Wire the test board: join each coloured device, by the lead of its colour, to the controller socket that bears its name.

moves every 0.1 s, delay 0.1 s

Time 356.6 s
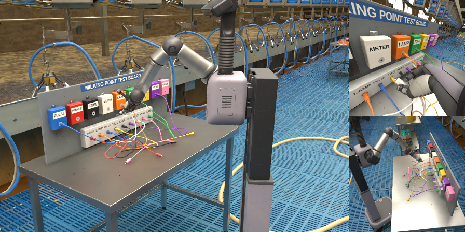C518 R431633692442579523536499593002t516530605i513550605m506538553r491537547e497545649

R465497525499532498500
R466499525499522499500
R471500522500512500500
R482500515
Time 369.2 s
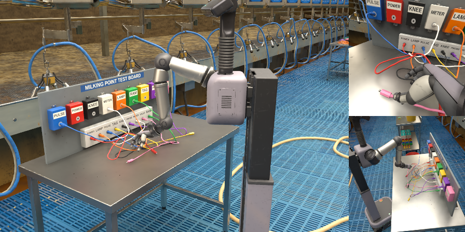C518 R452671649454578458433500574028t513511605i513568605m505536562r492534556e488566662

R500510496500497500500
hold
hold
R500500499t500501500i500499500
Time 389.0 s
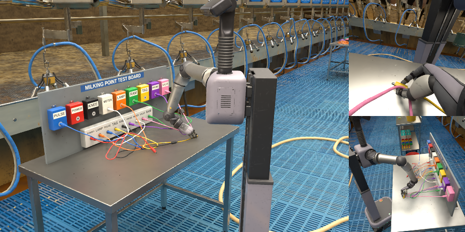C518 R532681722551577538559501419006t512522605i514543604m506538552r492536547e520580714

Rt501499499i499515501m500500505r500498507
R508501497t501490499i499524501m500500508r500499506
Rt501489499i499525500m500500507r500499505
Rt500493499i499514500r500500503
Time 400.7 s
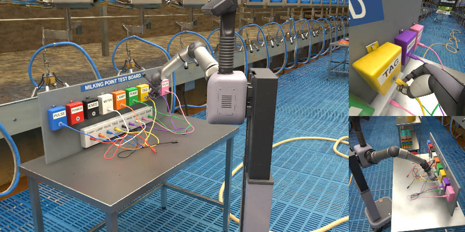C518 R462633767441578520554520582003t515529605i513551605m506538552r492536547e531554711

R497497501
R497495501t501515495i503485495
R497496501t501517494i503483494
R497497501t502520492i504480492
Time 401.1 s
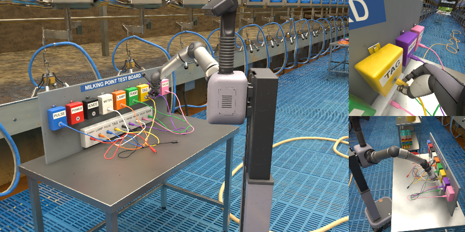C518 R461633768441578520554520581003t514530605i513552606m506538552r492536547e530554711

Rt503521491i504477490
Rt504524490i505475489
Rt504525489i505474488
Rt504526487i506473486
R495498501t504527486i506471485
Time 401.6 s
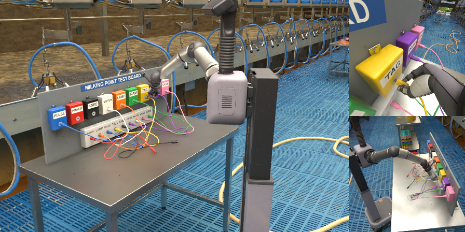C518 R461633768441578520554520581002t513530604i513551605m506538552r492536547e530554711

R493498502t504528486
R491498502
R490498502
R489498502
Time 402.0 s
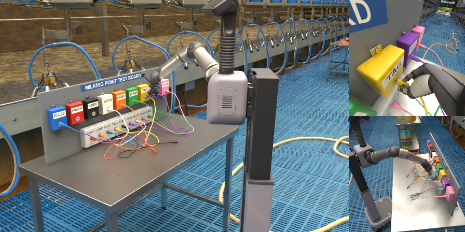C518 R460632768442579520555520581001t512531604i513551605m506538552r492536547e529555711

R489498502
hold
hold
R494499500500499501500t508527487
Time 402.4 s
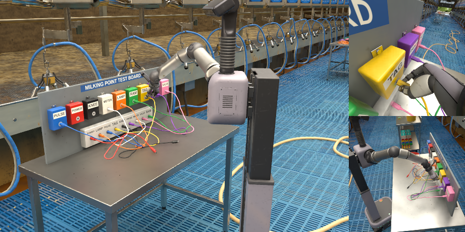C518 R460632769442579520555520581001t510531604i513552606m506538552r492536547e529555711

R497499498
R497500498
hold
R496499499
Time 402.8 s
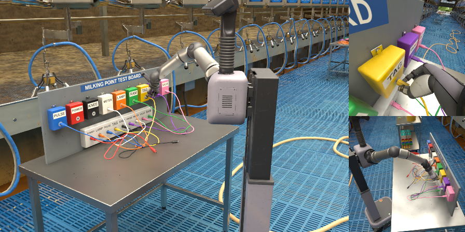C518 R460633768441578520555520581002t513530604i513551605m506538552r492536547e530555711

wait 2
R496498500
R495498501
R493498502
R490498502
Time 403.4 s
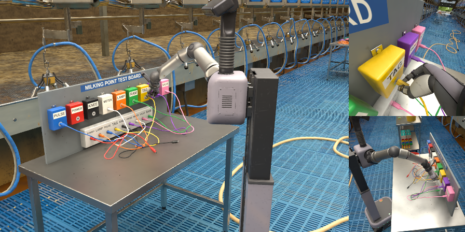C518 R460633768441579520555520581002t513530604i513551605m506538552r492536547e529555711

R489498503
R489498503t508527486
hold
hold
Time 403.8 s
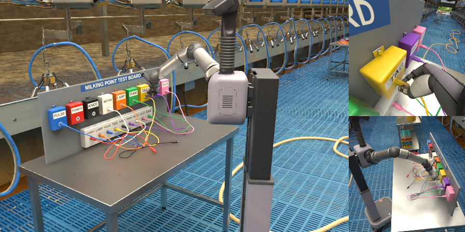C518 R459633769442579520555520581002t512531604i513551605m506538552r492536547e528556711

R495498499
R498498498
R498498498
hold
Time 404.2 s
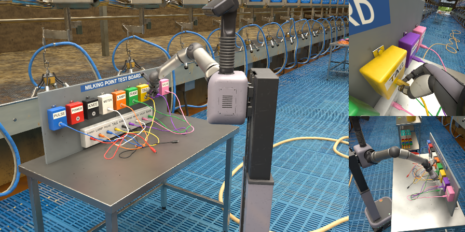C518 R460633769441579520555520581001t513531604i513551605m506538552r492536547e529555711

hold
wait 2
R494497500
R491497501
R490497502
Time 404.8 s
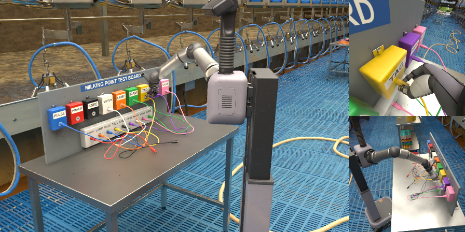C518 R459633769442579520555520581001t512531604i513552605m506538552r492536547e529556711

R490497503t509527487i506472486
hold
Rt504528486i506471485
R493498500
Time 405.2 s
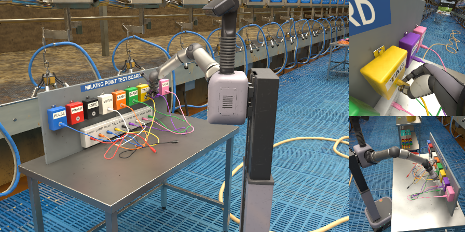C518 R459632769442579520555520581001t510531604i513552605m506538552r492536547e528556711

R496498498
hold
hold
hold
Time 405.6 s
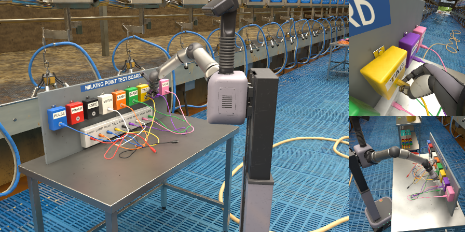C518 R459633769441578520555520581001t511531604i513552606m506538552r492536547e529556711

hold
R497498498t503515495i503484495
R498498497t499500500i500499500
R499498496t500498500i500501500
R500499496t500497500i500502500
R505500494500501500500t500496500i500502499
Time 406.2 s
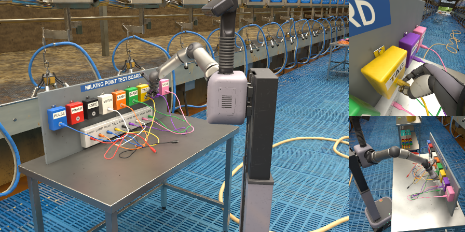C518 R459632769441578520554520581004t510530604i512555606m506538552r492536547e529555711

R511501493500502500500t500496500
R514502493500503500500i500501499
R513502494
R509502496500502499500t501498500i500499500m500499504r500499504
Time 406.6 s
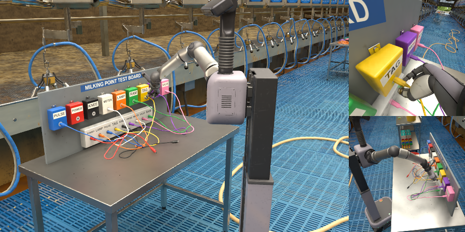C518 R463633767441578521556520580010t510525604i513557605m506538552r492536547e531553711

Rt502498500i500498500m500498506r500498505
Rm500498506r500498506
R500499498500500500500r500499504
Rr500500503
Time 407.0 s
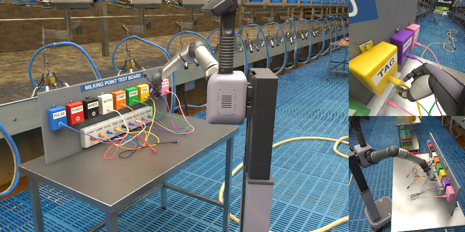C518 R464634766442579522557520579009t512524604i513556605m506535558r492534553e532553711

Rt500495500i500505500m499500502r500500502
R501499499t500487500i500512500
R502499499m500500502r500500501
hold
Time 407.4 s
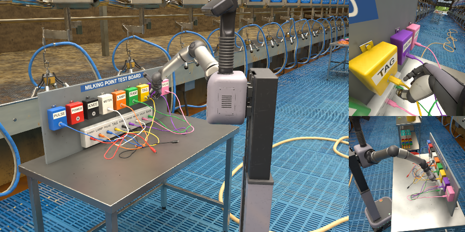C518 R464634766442579522557520579020t512516604i513563605m505535560r492534555e532553711

R502498497m500501502
R507493492
R514487483
R519485466e515473487
